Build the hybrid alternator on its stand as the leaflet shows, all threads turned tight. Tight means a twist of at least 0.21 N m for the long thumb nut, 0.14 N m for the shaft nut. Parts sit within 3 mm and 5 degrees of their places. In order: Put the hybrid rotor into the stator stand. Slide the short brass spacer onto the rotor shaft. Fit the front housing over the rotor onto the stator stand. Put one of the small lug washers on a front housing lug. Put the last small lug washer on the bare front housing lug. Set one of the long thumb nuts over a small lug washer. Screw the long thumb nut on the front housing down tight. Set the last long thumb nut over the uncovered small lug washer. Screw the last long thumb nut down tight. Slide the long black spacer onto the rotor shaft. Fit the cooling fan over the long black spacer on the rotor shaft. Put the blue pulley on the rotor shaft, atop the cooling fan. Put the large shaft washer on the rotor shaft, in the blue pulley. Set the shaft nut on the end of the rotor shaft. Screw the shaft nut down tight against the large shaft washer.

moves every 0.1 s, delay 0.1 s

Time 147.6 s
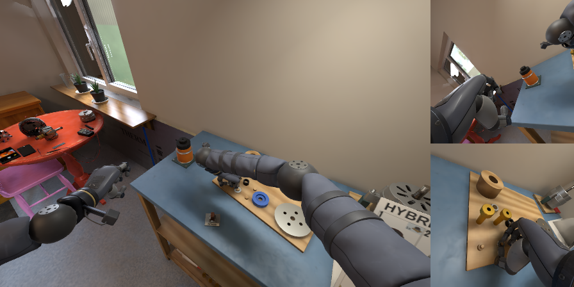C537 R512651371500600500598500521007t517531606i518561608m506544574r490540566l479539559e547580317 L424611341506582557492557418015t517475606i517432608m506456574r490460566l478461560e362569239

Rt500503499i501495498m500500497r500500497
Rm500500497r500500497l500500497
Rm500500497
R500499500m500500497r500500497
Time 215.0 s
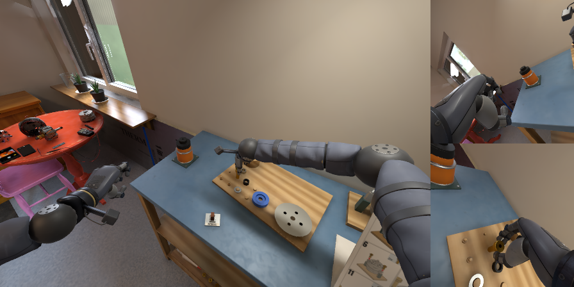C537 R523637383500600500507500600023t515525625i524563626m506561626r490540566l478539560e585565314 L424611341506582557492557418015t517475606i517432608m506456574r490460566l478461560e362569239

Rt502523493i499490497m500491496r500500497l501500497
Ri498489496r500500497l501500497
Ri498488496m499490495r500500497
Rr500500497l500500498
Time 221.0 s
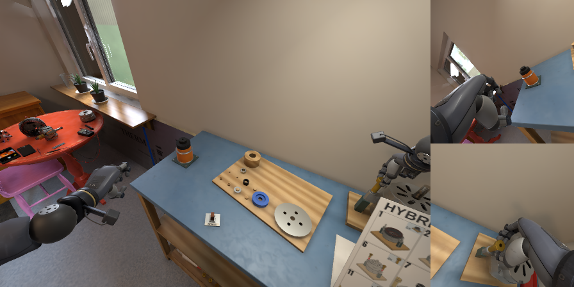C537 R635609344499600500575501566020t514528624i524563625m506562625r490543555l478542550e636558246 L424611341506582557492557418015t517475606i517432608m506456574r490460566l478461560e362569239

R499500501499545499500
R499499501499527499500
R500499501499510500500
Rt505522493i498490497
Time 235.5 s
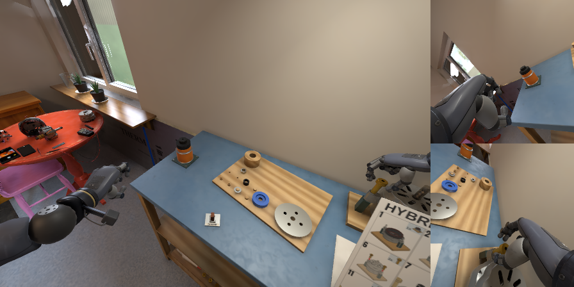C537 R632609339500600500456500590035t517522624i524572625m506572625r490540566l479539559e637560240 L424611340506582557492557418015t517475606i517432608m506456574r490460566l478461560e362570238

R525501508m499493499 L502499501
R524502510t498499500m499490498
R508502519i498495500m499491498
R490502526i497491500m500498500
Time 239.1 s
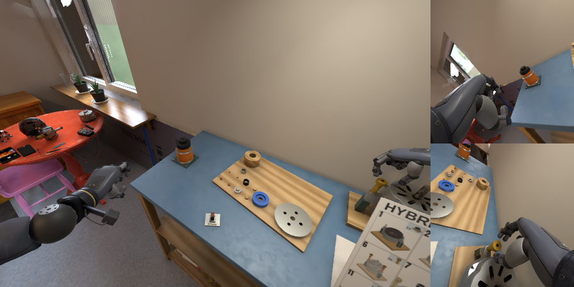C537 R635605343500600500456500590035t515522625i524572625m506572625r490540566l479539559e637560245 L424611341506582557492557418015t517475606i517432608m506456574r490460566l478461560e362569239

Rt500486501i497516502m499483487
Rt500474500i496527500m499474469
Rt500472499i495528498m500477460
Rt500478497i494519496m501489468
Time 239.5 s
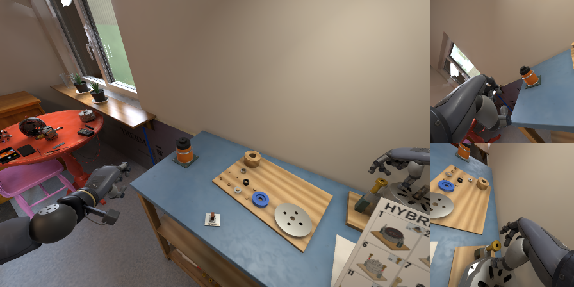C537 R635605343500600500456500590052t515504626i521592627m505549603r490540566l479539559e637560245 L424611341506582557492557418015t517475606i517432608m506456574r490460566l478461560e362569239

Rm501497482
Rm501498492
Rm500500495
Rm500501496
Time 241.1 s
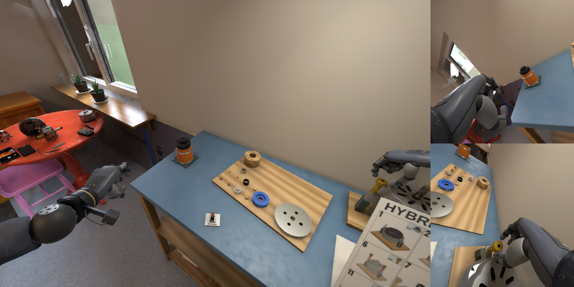C537 R635607344500600500456500590020t515522625i515571625m506543574r490540566l479539559e637559245 L424611341506582557492557418015t517475606i517432608m506456574r490460566l478461560e362569239

Rt500502500i500499500
R500499500
hold
hold
R501500501
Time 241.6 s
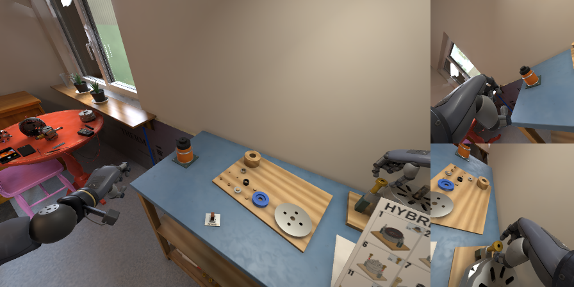C537 R635607344500600500456500590017t515524625i515569625m506543574r490540566l479539559e637559245 L424611341506582557492557418015t517475606i517432608m506456574r490460566l478461560e362569239

hold
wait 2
Rt500506500i500495500
hold
Rt500506500i500494500
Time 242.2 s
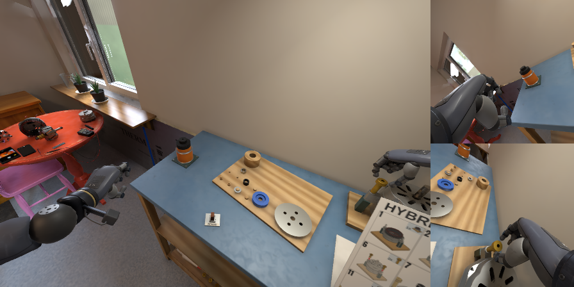C537 R635607344500600500456500590016t515525625i515569626m506543574r490540566l479539559e637559246 L424611341506582557492557418015t517475606i517432608m506456574r490460566l478461560e362569239

Rt500501500i500494500
Rt501506498i501494498
Rt501509497i501492497m500500498r500500498l500501499
Rt501511497i501491497m500500497l500501498
Rr500500497
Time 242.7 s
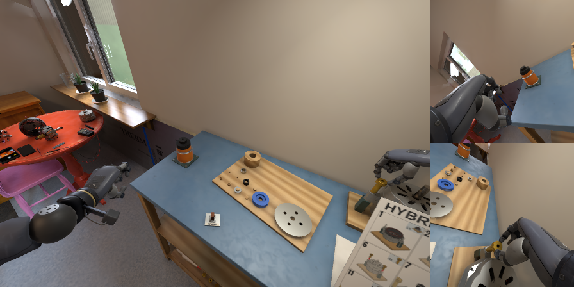C537 R635607344500600500456500590008t515530624i516562625m506543574r490540566l479539559e637559246 L424611341506582557492557418015t517475606i517432608m506456574r490460566l478461560e362569239

Rt500506499i501494499m500500497r500501498l500500498
Rt500507498i501493498r500501498
R501504499t500508498i501492498m500500497r500501498l500501498
R501507499t501509497i502491497r500501498
R501511499t501510497i502490497m500500498r500501498l501501498
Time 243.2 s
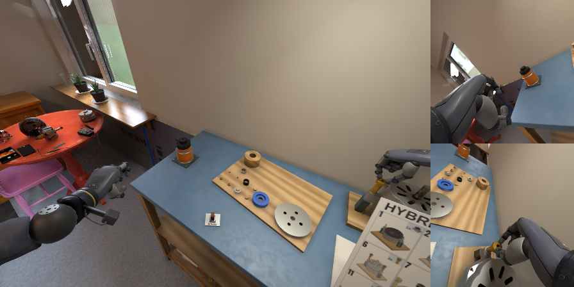C537 R635607344500600500456500590002t515535623i516559624m506544570r490541562l478540556e637559246 L424611341506582557492557418015t517475606i517432608m506456574r490460566l478461560e362569239

R501515499t501512496i502489496m500501498r500501498
R501517499498509500500t501513496i502488496
R501517499498525500500t501514495i502487495m500500498r499500498l500500499
R502517499498536500500t502515495i502486495m500500498l500500499
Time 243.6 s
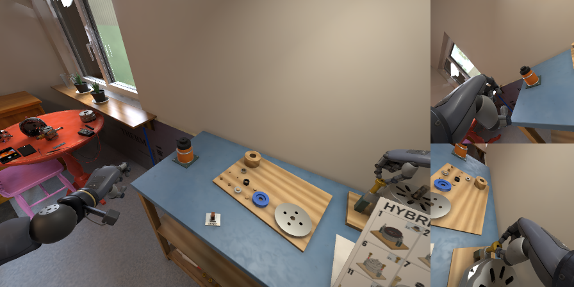C537 R636607345500600502461499592003t514534623i516559624m506544567r490542560l479541554e637560246 L425611341506582557492557418015t517475606i517432608m506456574r490460566l478461560e363569240

R502517499498539501500t504516495i502485495l500500499
R503517499498540501500t505518494i503484494m500500498r500501498l500501499
R503517499498541501500e499501503
R502517499498541501500t507520493i503482493l500501499e499500511
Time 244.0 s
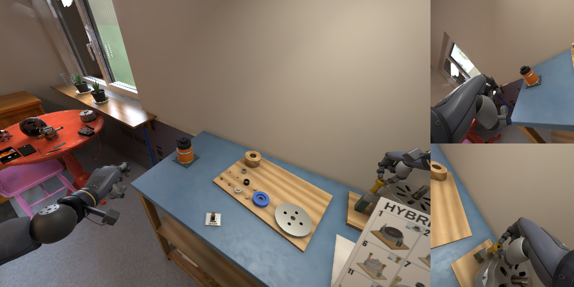C537 R636607345500600502516498599003t510534623i516558624m506544565r490542558l478541553e638560241 L425611341506582557492557418015t517475606i517432608m506456574r490460566l478461560e363569240

R502517499497541501500e499497518
R502517499497541501500m500501499r500501499l500500499
R502517499497541501500
R502516498497541501500
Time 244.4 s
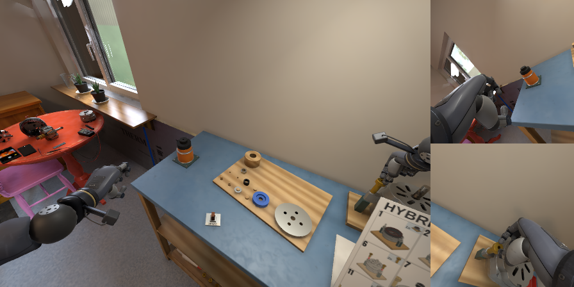C537 R636607345500600502570498571002t507534623i517558624m507544564r490543557l478542552e637559248 L425611341506582557492557418015t517475606i517432608m506456574r490460566l478461560e363569240

R501516498497541501500
R501516497497532501500
R501515496497516501500
hold
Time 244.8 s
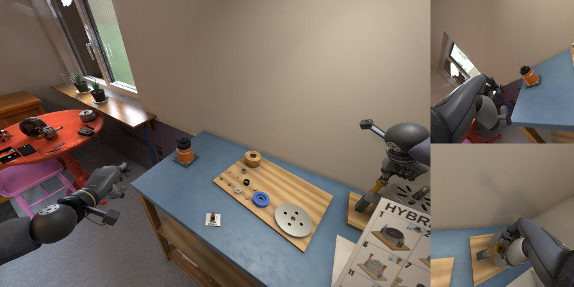C537 R636608345501600502597498524001t501536621i517558624m507545563r490543556l478542551e635556260 L425611341506582557492557418015t517475606i517432608m506456574r490460566l478461560e363569239

R501515495498502501500
hold
hold
R501505495t515516496i502485494r500499500
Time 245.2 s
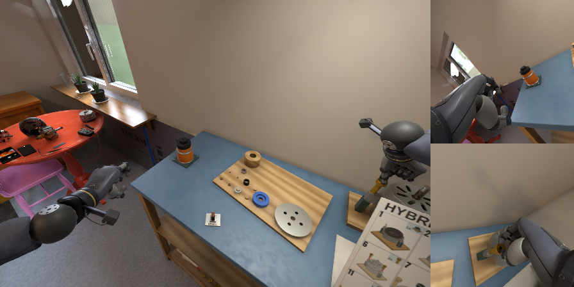C537 R636608346501600502598498521000t501536621i518558624m507545563r490543556l478542551e634556262 L425611341506582557492557418015t517475606i517432608m506456574r490460566l478461560e363569239

R501496495497498502500t513506499i500496498m500499504r500499502l501498502
R501495495498481501500t510493502i498507501m500498508r500499505l501498506
R500495496500463501500t509490502i497512501m500499507r500498505l501498507
R499496498501455501500t509489502i497513502m500500506r500499504
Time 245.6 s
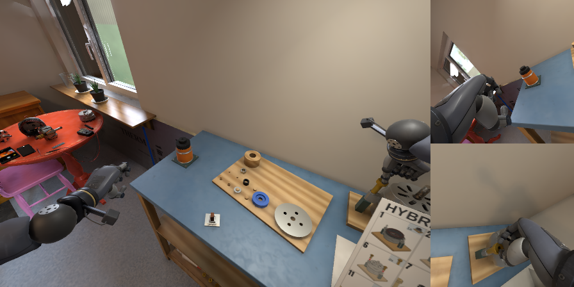C537 R635607343500600499594500533003t507533623i518558624m507544567r490542558l478540554e634557257 L424611340506582557492557418015t517475606i517432608m506456574r490460566l478461560e362569238

R499499500500453500500t505492501i498507501l500500503
R499501502500452500500t503497500i499502500r500500502e502508472 L500501501e500500499
R500501502501454501500m500500502r500500502
R500500500501456501500t499501500r500500502
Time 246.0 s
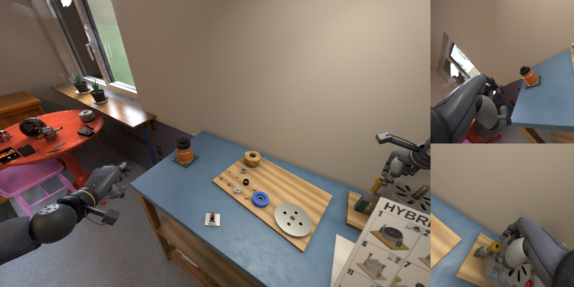C537 R635606344501600499550501587018t516524624i515570626m507544573r490541563l478539559e637559243 L424611341506582557492557418015t517475606i517432608m506456574r490460566l478461560e362569239

R501500499501457500500r500500502
R501499499501458501500 L500500500
R500500500500459501500r500499501
R500501501500465500500r500499501
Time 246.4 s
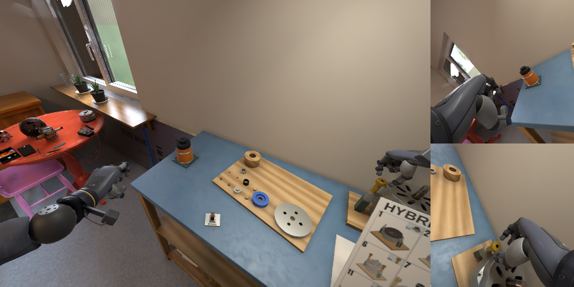C537 R635606344500600500487500599017t515524624i515570625m507544574r490541565l478539559e637560241 L424611341506582557492557418015t517475606i517432608m506456574r490460566l478461560e362569239

R500504501501481500500
R500505500501494500500
hold
hold
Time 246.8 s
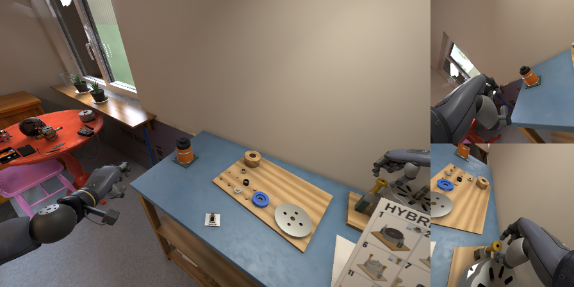C537 R635607344500600500455500590017t515525624i515570625m507544574r490540566l478539559e636559245 L424611341506582557492557418015t517475606i517432608m506456574r490460566l478461560e362569239

hold
hold
hold
hold
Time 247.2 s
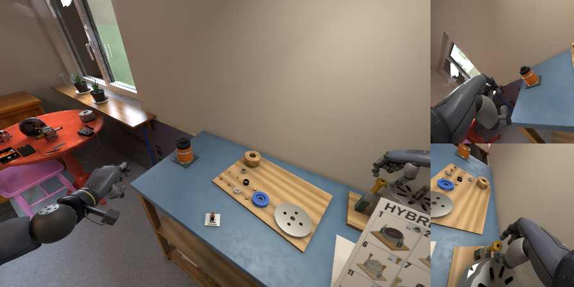C537 R635607344500600500455500590017t515525624i515570625m507544574r490540566l478539559e636559245 L424611341506582557492557418015t517475606i517432608m506456574r490460566l478461560e362569239

R500500499
R500501499
hold
hold
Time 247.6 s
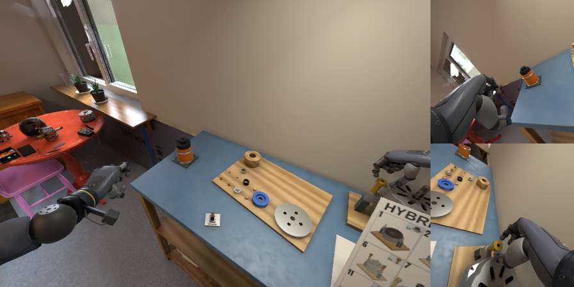C537 R635608344500600500455500590017t515525624i515570625m507544574r490540566l478539559e637559245 L424611341506582557492557418015t517475606i517432608m506456574r490460566l478461560e362569239

hold
Rt500504500i500495500
hold
Rt500504500
Rt500504500i500499500
Rt500501500
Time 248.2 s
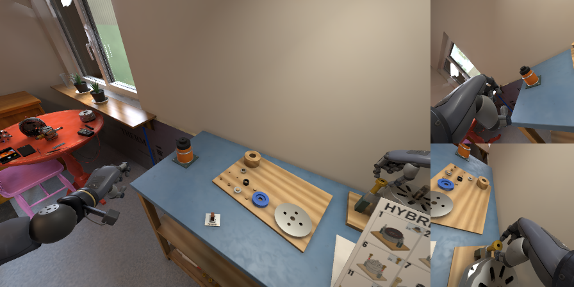C537 R635608344500600500455500590012t515528624i515566626m507544574r490540566l478539559e637559245 L424611341506582557492557418015t517475606i517432608m506456574r490460566l478461560e362569239

Rt501505499i501493499m500500499r500500499
Rt501506498i501491498m500500497r500500497l501500498
Rt501507498i501491498
Ri501492498m500500497r500500497l501500497
Rm500500497r500500497
R500503499i501494498m500500497l500500498
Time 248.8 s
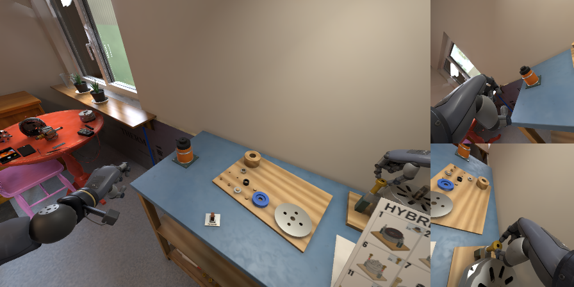C537 R635607344500600500455500590006t515532623i516562625m507544571r490540563l479539557e637559245 L424611341506582557492557418015t517475606i517432608m506456574r490460566l478461560e362569239

R500507500t500504499i500495498m500500497r500501498l500501498
R500511499499500500500t500505499i501494498
R500514499t500506498i501493498
R501516499498506500500t501507498i501492498r500501499
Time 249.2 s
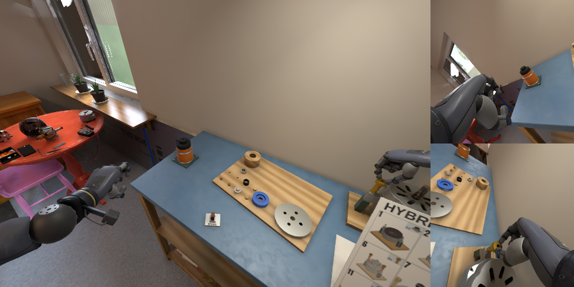C537 R635607344500600501456499590003t515534623i516560624m507544568r490541561l479540555e637559246 L425611341506582557492557418015t517475606i517432608m506456574r490460566l478461560e362569239

R501517499498522500500t501508498i501491497l500500499
R501517499498535500500t502510498i502490497m500500499r499501499e500506483
R502517498498539501500e500505486
R504517498498540501500t507513497i502489497m500501498r500501499l500500499e499504493
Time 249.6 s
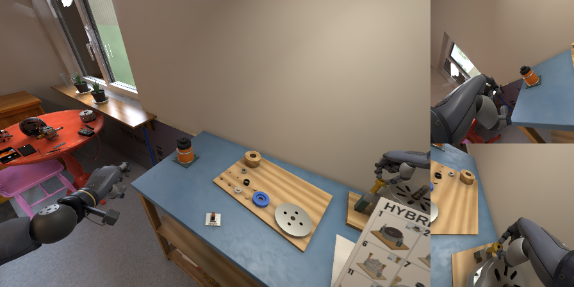C537 R635607345501600501484499599003t510533622i516558624m507544567r490541560l479540554e638560243 L425611341506582557492557418015t517475606i517432608m506456574r490460566l478461560e363569240

R504517498498541501500t509513496i501488496r500501498
R504516498498541501500t511514496i501487495l500501499
R504516497498541501500
R504515496498536501500t515515496i501487495m500500499r500500499l500501499
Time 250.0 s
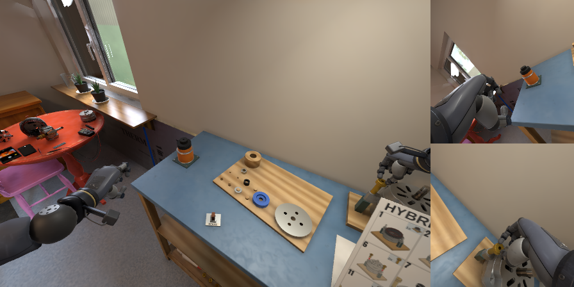C537 R635608345500600502542498591001t501535621i518557623m507545565r490542558l478541553e638560242 L425612341506582557492557418015t517475606i517432608m506456574r490460566l478461560e363569240

R503515495497521500500t517516496i501486495m500500498r500500499
hold
hold
hold
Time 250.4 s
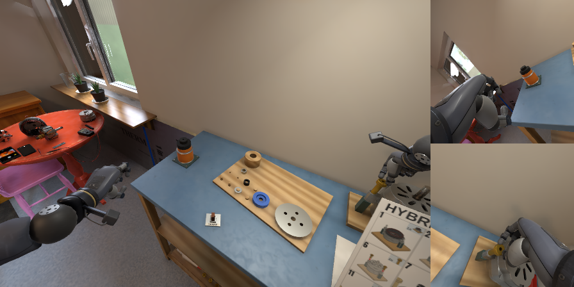C537 R635608345501600502568497573000t498536620i519555622m507545564r490542557l478542552e637559247 L425612341506582557492557418015t517475606i517432608m506456574r490460566l478461560e363569239

R503504493t515514497i500489496
R503496493497498501500t513506500i499496499m500499503r500499502l501500501
R503495495498482501500t510495502i498506501m499500506r500499504l501498505
R501496496499464501500t509489503i498512502m499498508r500498508l501498507
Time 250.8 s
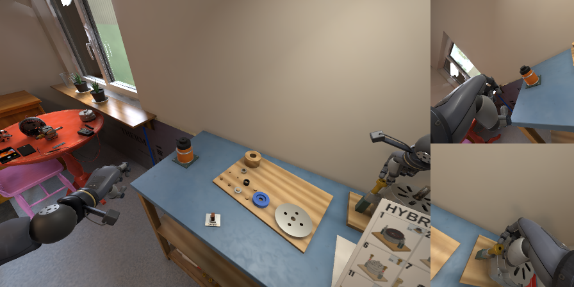C537 R635607344501600501567499575000t501536621i519557624m507544564r490542557l478542552e637559245 L424612341506582557492557418015t517475606i517432608m506456574r490460566l478461560e362569238

R500497497500458500500t510488503i498514502m500499508
R499499500500458500500t508491502i498509501m500499504r500499505l500499504
R499500502500459500500t505496501m500500502e499503501 L499501501
R500500502500459500500i499500500m500501501
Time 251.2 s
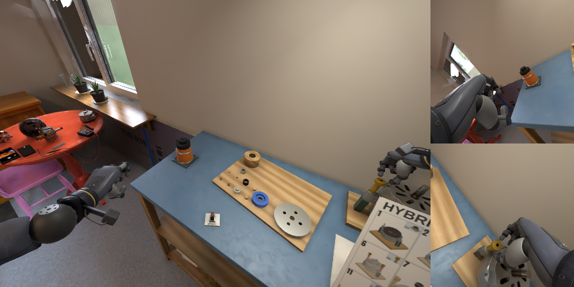C537 R635606344500600499514501599017t514525624i516570626m506543573r490540565l479539559e637560241 L424611341506582557492557418015t517475606i517432608m506456574r490460566l478461560e362569239

R500500501501459501500
R500501499501468501500
R500503499501485500500t500501500i500499500
R500504499 L500501500
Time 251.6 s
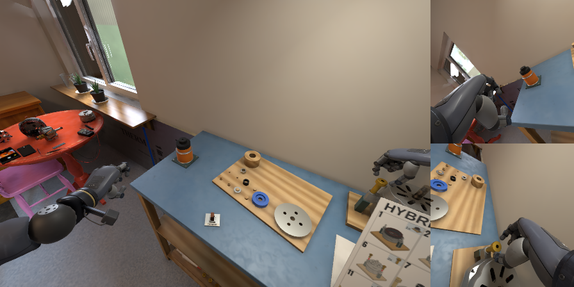C537 R635606344499600500459500591019t515524625i515570626m506544574r490540566l479539560e636559245 L424611341506582557492557418015t517475606i517432608m506456574r490460566l478461560e362569239

R500503499
hold
hold
hold
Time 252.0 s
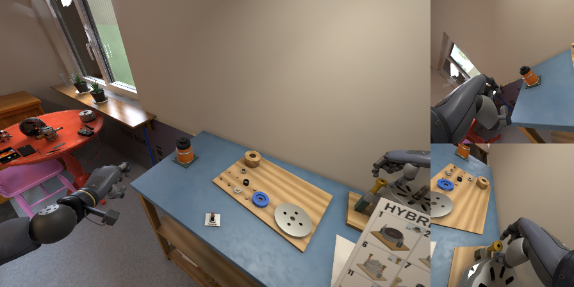C537 R635608344500600500456500590017t515525625i515570626m506544574r490540566l479539560e637559245 L424611341506582557492557418015t517475606i517432608m506456574r490460566l478461560e362569239

Rt500505500i500494500
L500500500
Rt500505500i500494500
Rt500501499i500497499
Rt500507498i501491498m500500499r500500499l500500499
Rm500500498r500500498l501500498
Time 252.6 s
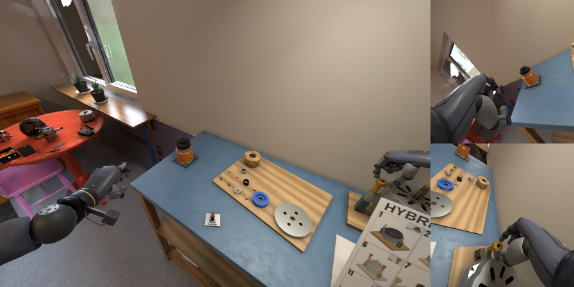C537 R635608344500600500456500590012t515528624i515566626m506544574r490540566l479539560e637559245 L424611341506582557492557418015t517475606i517432608m506456574r490460566l478461560e362569239

Rt500508499m500500497r500500497l501500497
hold
Ri501493498m500500498r500501498l500501498
Rt501506498i501493498r500501498
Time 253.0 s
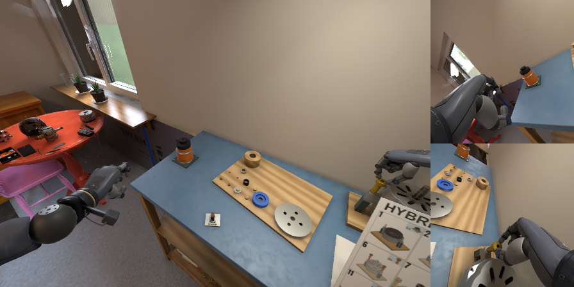C537 R635607344500600501456499590003t515534624i516560625m507544571r490540563l479539557e637559245 L424611341506582557492557418015t517475606i517432608m506456574r490460566l478461560e362569239

R501505500t501506498i501493498m500500498l500501499
R501508499t501507498i501492498r500501498l500500499
R501512499t501508498i501491497m500500498l500500498
R501515499t501509498i501490497m500500498r500501498
R502517499498508500500t502511497i502489496
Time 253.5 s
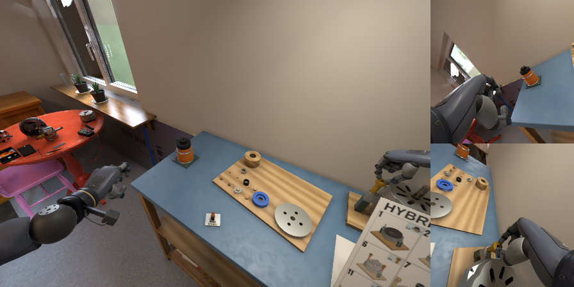C537 R635607345500600502456498590003t515534623i516559625m507544569r490541561l479540555e637559246 L425611341506582557492557418015t517475606i517432608m506456574r490460566l478461560e362569240

R502518499497522500500
R502518499497533500500t503513496i502487495m500500498r500500499l500501499
R503518499498536501500t505514495i502487495r500500498e499506487
R504517498498537501500t507516495i502486495m500501498l500501498
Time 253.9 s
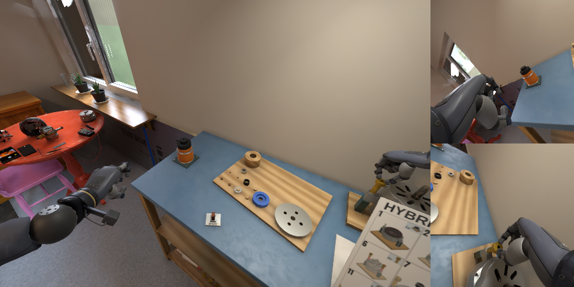C537 R635607345501600501484499599003t509533623i517558624m507544567r490542560l478540554e638560243 L425611341506582557492557418015t517475606i517432608m506456574r490460566l478461560e363569240

R505517497498538501500
R505516497498538500500t512518495i502485494m500501498r499501499
R505516497498538500500t513518495i501484494r499501499
R505515496498538501500t515518495i501483493r500501498l500501499
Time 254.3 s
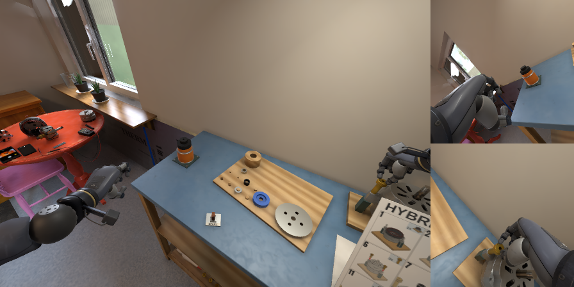C537 R635608345500600502537498593001t501535621i518557624m507545565r490542558l478541552e638560242 L425611341506582557492557418015t517475606i517432608m506456574r490460566l478461560e363569239

R505515495497539501500
R505514494497531501500
R504514492497516501500
hold
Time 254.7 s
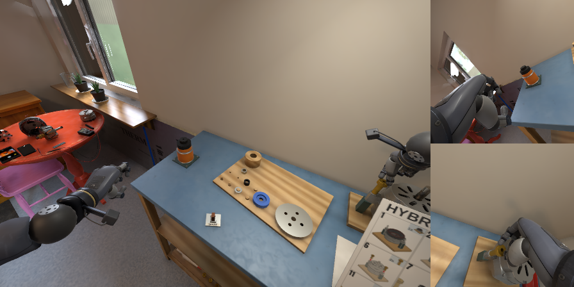C537 R635608346501600503577498563000t493537619i517553622m507545564r490543556l478542551e637558249 L425611340506582557492557418015t517475606i517432608m506456574r490460566l478461560e363569238

hold
hold
R503506489t519514498i501491496r499500500
R503500489t520502502i499503500m500500502r500498503l500499501
